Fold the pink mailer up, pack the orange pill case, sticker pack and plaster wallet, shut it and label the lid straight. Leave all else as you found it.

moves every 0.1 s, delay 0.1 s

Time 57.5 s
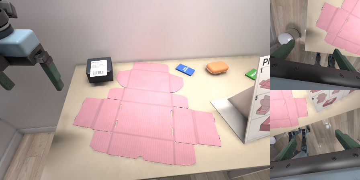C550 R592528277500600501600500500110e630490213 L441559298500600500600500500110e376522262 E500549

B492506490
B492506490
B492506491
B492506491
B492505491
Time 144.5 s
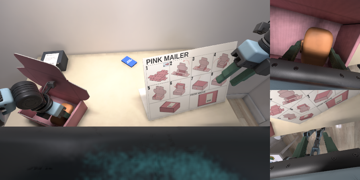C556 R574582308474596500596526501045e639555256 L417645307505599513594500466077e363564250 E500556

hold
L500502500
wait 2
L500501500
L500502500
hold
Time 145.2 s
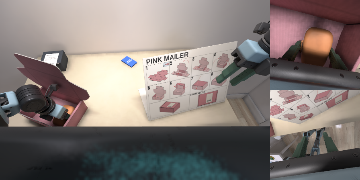C556 R574582308473596500596527501045e639555257 L417649307505599513594500466077e364565250 E500556

hold
L500500500
hold
hold
hold
L500500500500500500513
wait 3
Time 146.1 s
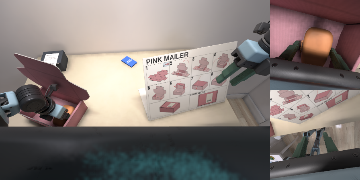C556 R574582308473596500596526501045e639555256 L417649307505599513594500466090e364565250 E500556

L500495500
L499481499
L499465498
L499452497
L497444497500499500500
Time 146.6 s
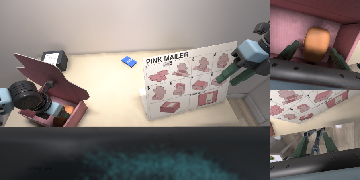C556 R574582308473596500596527501045e639555256 L417640307505599513594500466090e362562248 E500556

L494442497500497500500
L490443499500495500500
L486443501499493500500
L485443504499490500500
L487444508500488500500
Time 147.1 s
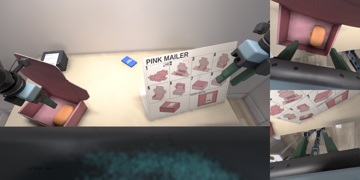C556 R574582308473596500596527500045e639555256 L412609306504599514596500473090e358550242 E500556

L490444513500487500500
L494445519500486500500e506492522
L499449526500484500500e511493534
L505455534500483501500e517495544
L510464541500482501500e523495550
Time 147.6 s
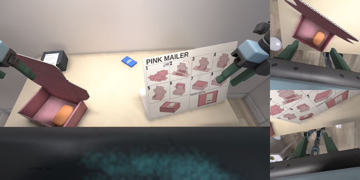C556 R574582308474596500596526500045e639555256 L408578314501599514600499499090e360545250 E500556

L514477548500481500500e527490550
L517492552500481500500e528484544
L516504553500482500500e529487539
L514517552501484501500e530497535
L512531549501486501500
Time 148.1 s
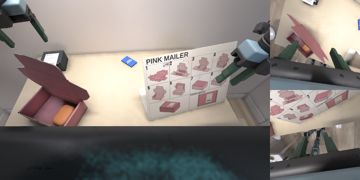C556 R574582309474596500596526501045e639555257 L415568341496599512594500533090e374539275 E500556

L509534544501488500500
L506532536501490500500
L503524525501493500500
L501513512
hold
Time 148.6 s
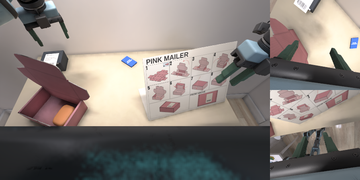C556 R574582309474596500596526500045e639555256 L420583362493599511585500553090e389544289 E500556

hold
hold
B501499499
B503495496
B506489491
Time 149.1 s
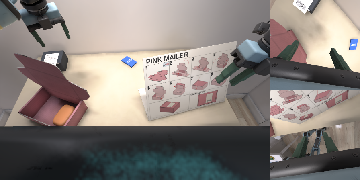C556 R574582309474596500596526501045e639555257 L420584363493599512585500553090e389544289 E500556

B510483486
B514478481
B517473477
B519469474
B520466473
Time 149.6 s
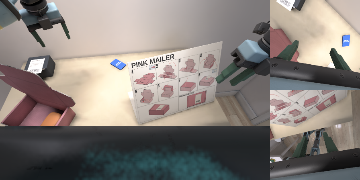C556 R574582309474596500596526500045e640555257 L420584363493599512585500553090e389544289 E500556

B520465471
B520466471
B520467472
B519469474
B517472477
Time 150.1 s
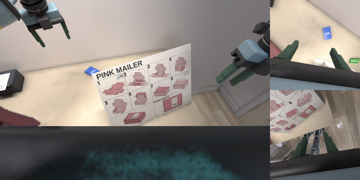C556 R574582309473596500596527501045e639555257 L420584363493599512585500553090e389544289 E500556

B514476480
B511482484
B508488489
B504494495
hold
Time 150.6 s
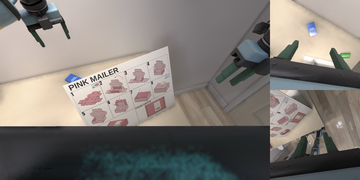C556 R574582309473596500596527501045e639555257 L420584362493599512585500553090e388544289 E500556

hold
hold
hold
hold
hold
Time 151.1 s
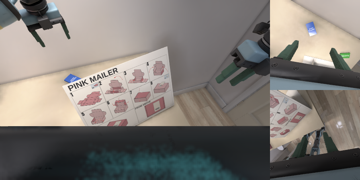C556 R574582309474596500596526500045e639555257 L420584363493599512585500553090e389544289 E500556

hold
L499502500500499500483
L497514501500495500500
L494528502500490500500
L491541503500485500500
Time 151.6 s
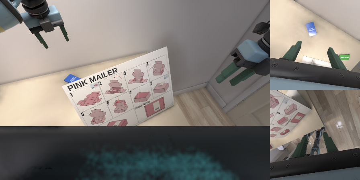C556 R574582309473596500596527501045e639555257 L419588363492599511582500557073e389545289 E500556

L489548503500481500500
L489553503500480500500
L489553503500480501500e505520500
L490553503501481501500e508519501
L491552503501483500500e510521501
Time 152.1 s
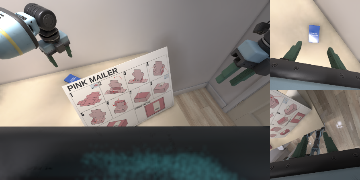C556 R574582308474596500596526500045e639555256 L413616364488599507556501583073e391557289 E500556

L495552501500490500500
L498554499500496500500
L500546500
L500538501
L500528500
